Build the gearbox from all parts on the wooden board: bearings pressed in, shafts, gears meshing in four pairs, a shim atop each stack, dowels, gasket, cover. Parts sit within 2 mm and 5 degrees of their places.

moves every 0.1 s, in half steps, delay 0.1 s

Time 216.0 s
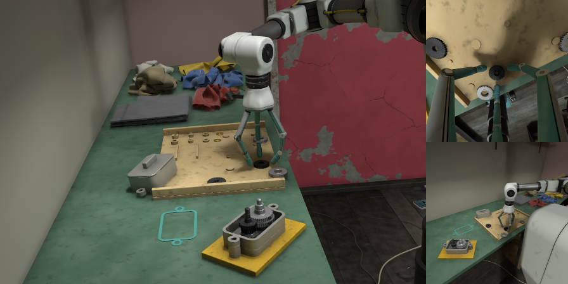C522 R521643577500600500586500551056t500465699i530517699m470518699e570558650

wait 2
R501500498
hold
Ri501500500
hold
Rt500504500i496498500m504497500
hold
Rt500504500
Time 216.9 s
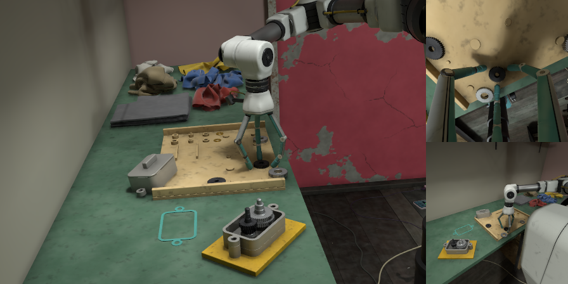C522 R521644577500600500586500551053t500468699i529517699m471517699e570558650

Rt500504500i496498500m504498500
Rt500504500i496498500m504498500
Rt500504500i496498500m504498500
Rt500504500i497498500m504498500
Rt500504500i497498500m504498500
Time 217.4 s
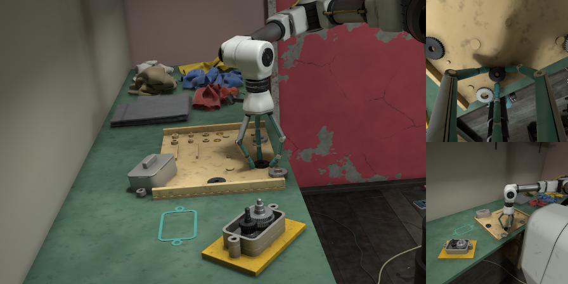C522 R521644577500600500586500551042t500474699i523514699m475515699e570558650

Rt500504500i497498500m504498500
Rt500504500i497498500m504498500
Rt500499500i497498500m504498500
Rt500501500i500499500m501499500
Rt500505499i494496499m506496499
Rt500510498i489494497m511493497
Rt500511497i486492496m514491496
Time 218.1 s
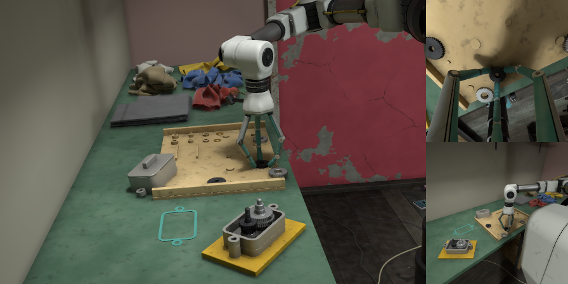C522 R521644577500600500586500551034t500478699i521512699m478513699e570558650

hold
R502494497
R502480494m513493496
R499464476500498500500m514492495
R495450445500494500500
R490444411500490500500
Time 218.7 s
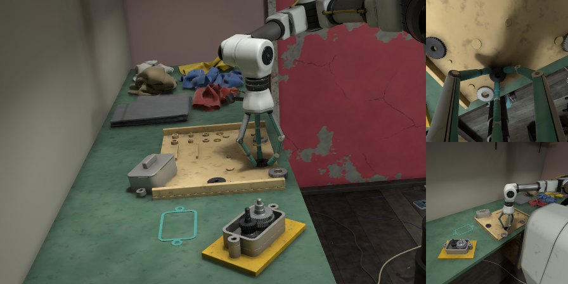C522 R521641576500600500586500552033t500479699i521512699m479512699e568557648

R484444386500486500500
R483448373500484500500
R483450366500484500500e408482409
R484454364500484500500i486493495m514493496
R482456363500484500500
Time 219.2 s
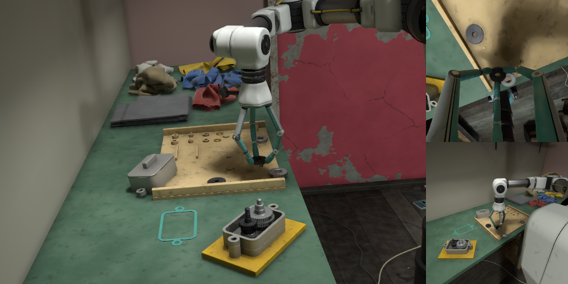C522 R517631552500600500580500560033t500479699i521512699m479512699e549554631

R485460363500484500500
R483462362499484502500
R483464362499484502500
R483466362499484502500
R483468362500484500500
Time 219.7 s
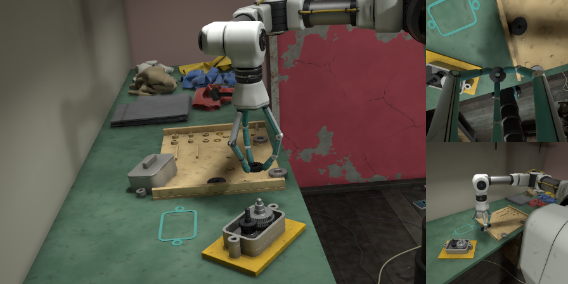C522 R513623524500600500573500569033t500479699i521512699m479513699e534551607

R483470362500484500500
R483474362499484502500
R484478360499484502500
R483486369499486502500
R486498383499488502500
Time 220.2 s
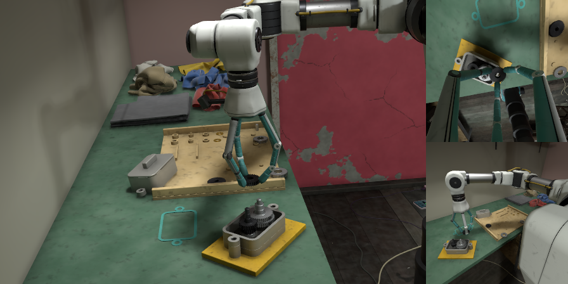C522 R508618496501600500564499577033t500479699i521512699m479513699e527549579

R491510414499492502500
R496520450
R498520480
R500512496
hold
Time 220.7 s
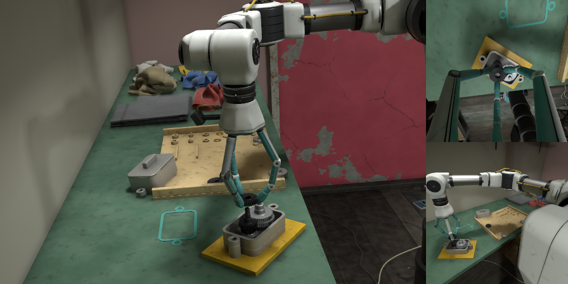C522 R506621482501600500561499579033t500479699i521512699m479513699e526550569

Ri486494496m514494496
hold
hold
R499502497500508500500
R500508496500516500500
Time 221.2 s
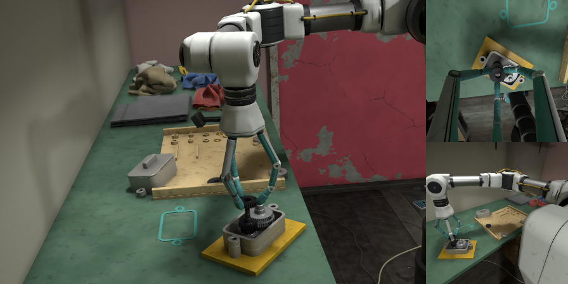C522 R506621482500600500561500579033t500479699i520513699m479513699e526550569

R500522496500516500500
R502534497
R501538498
R501536498
R501530498
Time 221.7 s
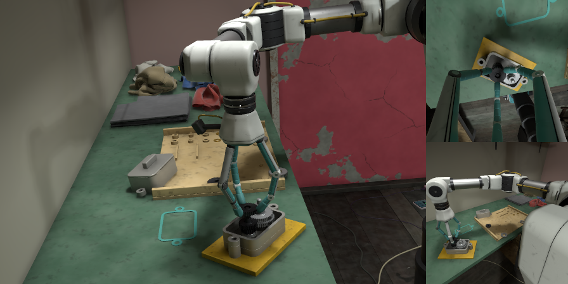C522 R506627482500600500567500574033t500479699i520513699m479513699e526554569

R502524497
R504516498
hold
hold
hold
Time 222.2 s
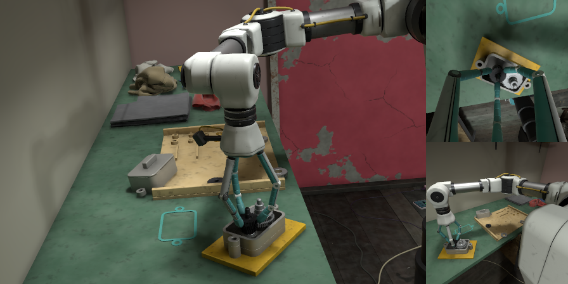C522 R506631482500600500567500575033t500479699i521513699m479513699e526555569

R501500498t500504499i493497498m508497498
R501500498500502500500t500501500i500500501m500500501
Rt500499500i501500500m499500500
R501500498500500500500t500498500i501501500m499501500
R501498498t500498499i501501499m499501499
R501492498t500497500i502501500m498501500
R503476499t500490500i507504500m493504500
R504462505t500488501i508504500m492504500
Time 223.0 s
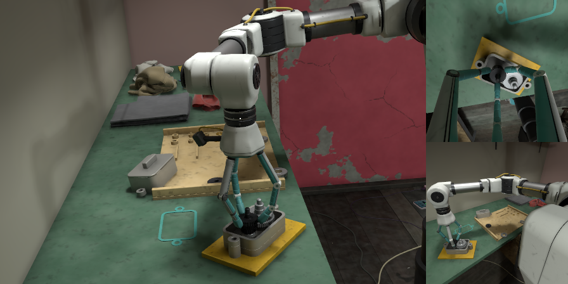C522 R506630482500600500567500574043t500474699i524515699m475515699e526555569

R510446530500494500500m494503500
R515438562500490500500i503501500
R521446598500486500500
R529462622501484498500
R534482635503482499500
